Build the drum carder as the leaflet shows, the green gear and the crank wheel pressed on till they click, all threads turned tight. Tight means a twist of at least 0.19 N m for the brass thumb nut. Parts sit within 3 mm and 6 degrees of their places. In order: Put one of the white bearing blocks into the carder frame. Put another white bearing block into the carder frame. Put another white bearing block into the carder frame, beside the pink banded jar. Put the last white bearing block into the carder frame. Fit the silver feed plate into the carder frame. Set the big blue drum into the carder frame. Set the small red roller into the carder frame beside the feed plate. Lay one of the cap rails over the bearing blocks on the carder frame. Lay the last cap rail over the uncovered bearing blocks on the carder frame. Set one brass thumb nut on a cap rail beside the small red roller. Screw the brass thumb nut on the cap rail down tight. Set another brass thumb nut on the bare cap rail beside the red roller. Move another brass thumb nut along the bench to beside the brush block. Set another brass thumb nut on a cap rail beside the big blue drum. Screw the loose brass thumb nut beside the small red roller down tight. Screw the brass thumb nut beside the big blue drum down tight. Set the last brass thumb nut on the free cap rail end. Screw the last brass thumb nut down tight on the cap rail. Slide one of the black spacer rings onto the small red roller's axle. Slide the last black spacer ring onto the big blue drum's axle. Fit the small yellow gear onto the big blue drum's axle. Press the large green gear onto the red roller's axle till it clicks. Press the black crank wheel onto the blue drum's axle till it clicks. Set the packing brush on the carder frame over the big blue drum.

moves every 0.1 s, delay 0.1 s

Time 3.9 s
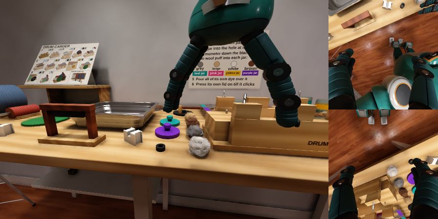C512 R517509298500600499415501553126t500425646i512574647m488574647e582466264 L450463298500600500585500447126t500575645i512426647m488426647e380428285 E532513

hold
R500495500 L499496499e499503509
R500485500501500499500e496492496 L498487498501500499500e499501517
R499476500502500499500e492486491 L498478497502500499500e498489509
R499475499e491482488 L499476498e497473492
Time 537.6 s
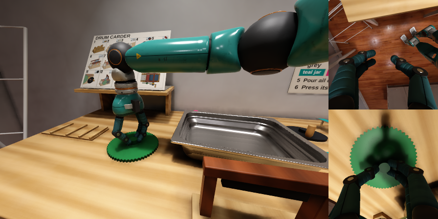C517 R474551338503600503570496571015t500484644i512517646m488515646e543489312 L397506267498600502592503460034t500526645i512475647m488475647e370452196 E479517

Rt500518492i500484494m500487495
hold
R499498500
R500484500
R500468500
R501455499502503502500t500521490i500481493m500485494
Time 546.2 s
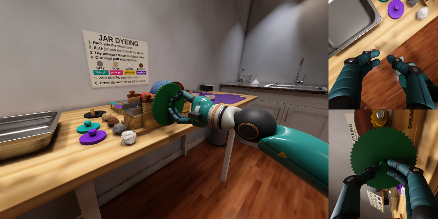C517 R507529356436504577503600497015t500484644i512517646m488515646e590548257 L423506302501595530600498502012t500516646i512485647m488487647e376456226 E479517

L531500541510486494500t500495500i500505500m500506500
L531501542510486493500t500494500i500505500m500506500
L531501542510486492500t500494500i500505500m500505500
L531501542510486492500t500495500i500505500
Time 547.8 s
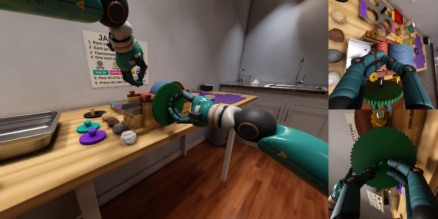C517 R507528356436504577503600497015t500484644i512517646m488515646e589548257 L477508375506562578558434548000t500504644i512495646m488497646e426475271 E479517

L504502507t500501500
L499500500501500500500
L499501499
hold
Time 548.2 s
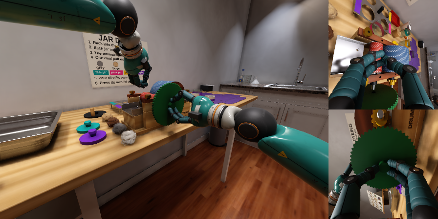C517 R507528356436504577503600497015t500484644i512517646m488515646e590548257 L478508376506561579557433547000t500504643i512494646m488497646e427476272 E479517

R497499499500501500500 Li500501500
R494498499500503500500e481509493
R495498499e483507493
Lt500501500
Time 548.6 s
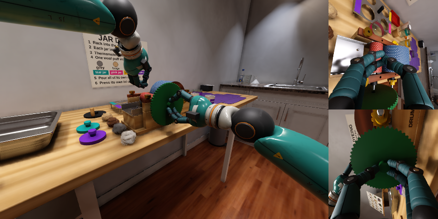C517 R505528356438504578502600497015t500484644i512517646m488515646e585550255 L478509376505561579557433547000t500504643i512495646m488497646e427476272 E479517

hold
hold
Lt500501500
hold
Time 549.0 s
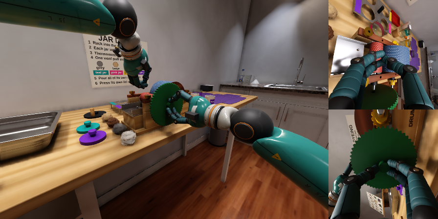C517 R505528356438504578503600497015t500484644i512517646m488515646e584550255 L478509376505561579557433547000t500505643i512495646m488497646e428477272 E479517

Li500501499
hold
Li500501500
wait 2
R499500501
R498500503e493502500
R497499504e490503500
R496499503e491503501
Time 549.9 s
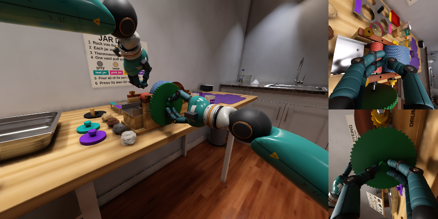C517 R504528357438504578503600497015t500484644i512517646m488515646e582551255 L478509376505561579557433547000t500505643i512496646m488497646e428476272 E479517

R497499503t500524488i500475488e492502501
R498500503e493502500
R499499502e495501500
Re498500500
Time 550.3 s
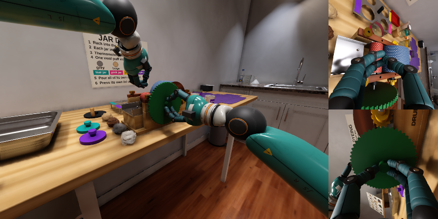C517 R503528358438504578502600497015t500484644i512517646m488515645e579551255 L478509376505561579557433547000t500505643i512496646m488497646e427476272 E479517

hold
hold
hold
hold
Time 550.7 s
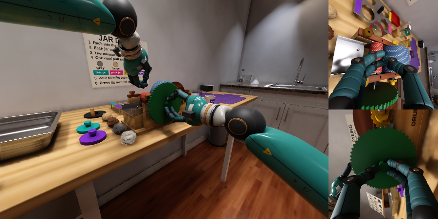C517 R503528358438504578503600497015t500484644i512517646m488515645e579551255 L478509376505561579557433547000t500505643i512496646m488497646e427476272 E479517

R499500501 L500507500
Re494501499 L500515500
R497499502 L500519500
R497499503e490502500 L500516499
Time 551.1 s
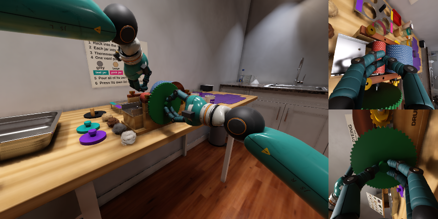C517 R502528359438504578503600497015t500484644i512517646m488515645e578552255 L478515376505561579557433547000t500505643i512496646m488497646e428479271 E479517

R498500504e491502500 L501516498
R498500503e492502499 L501514498
R498499502e492501500 L502510498
R498499502e492501500 L503508497
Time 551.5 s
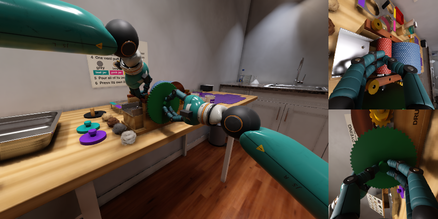C517 R502528360438504578503600497015t500484644i512517646m488515645e574553255 L478520375506561579557433547000t500505643i512496646m488497646e428483271 E479517

R498499503 L503505495
R498500502 L503503495
R499500501 L503501497
hold
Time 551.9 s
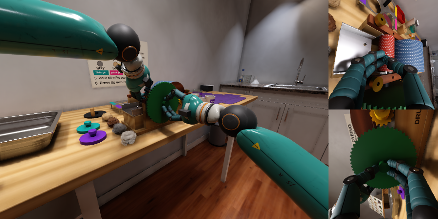C517 R501528361438504578503600497015t500484644i512517646m488515645e573553255 L479521374505561579557433547000t500505643i512496646m488497646e427484271 E479517

hold
R497500503 L504500497
R494500507 L505500496
R492500509 L506500495
R491500511t500526487i500478491 L508501495
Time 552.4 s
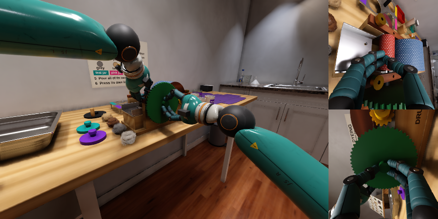C517 R500528362438503578502600497015t500484644i512517646m488515645e572553257 L479521373505561579558433547000t500505643i512496646m488496646e426484271 E479517

R490500512 L509501496t500499500
R489500513 L510501496m500501500
Lm500502500
R489500512 Lt500499500m500503499
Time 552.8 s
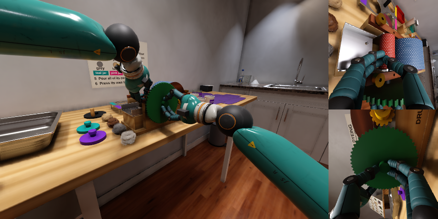C517 R500528363438503578502600498015t500485644i512518646m488515645e571552257 L478521373505560580558434547000t500505643i512496646m488494647e426484271 E479517

Lm500504499
hold
R489500509 Lt500499500
hold
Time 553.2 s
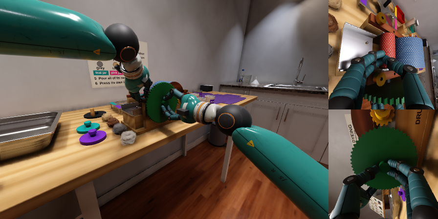C517 R500528363438503578502600498015t500485644i512518646m488515645e571552258 L478521373505560580558434547000t500505644i512496646m488494647e426484271 E479517

R489500508 Lm500504498
R489500508 L512501495
R488500509 Lt500499500m500505498
hold
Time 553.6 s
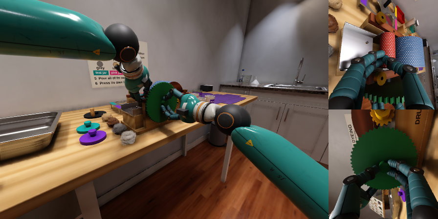C517 R500528364438503579502600498015t500485644i512518646m488515645e571552258 L478521373505560580559434547000t500504644i512495646m488494647e425484271 E479517

hold
L513500495
hold
hold
